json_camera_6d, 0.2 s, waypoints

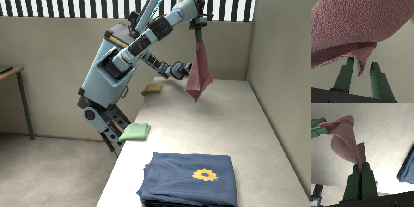R 247 -351 1505, 10 99 13, 45 8 -89, 3. L 291 -192 1661, 47 20 -86, 63 61 49, 28. Base. Camera 1540, 0 -91 -41
{"right": {"position": [0.247, -0.351, 1.505], "rotation": [0.890, -0.143, 0.432, 0.445, 0.075, -0.892], "gripper": 0.003}, "left": {"position": [0.291, -0.192, 1.661], "rotation": [-0.618, 0.770, -0.159, 0.630, 0.606, 0.486], "gripper": 0.028}, "base": [0.000, 0.000, 0.000]}

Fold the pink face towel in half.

{"right": {"position": [0.247, -0.351, 1.505], "rotation": [0.891, -0.143, 0.430, 0.443, 0.076, -0.893], "gripper": 0.000}, "left": {"position": [0.292, -0.193, 1.659], "rotation": [-0.617, 0.771, -0.159, 0.630, 0.605, 0.487], "gripper": 0.028}, "base": [0.000, 0.000, 0.000]}
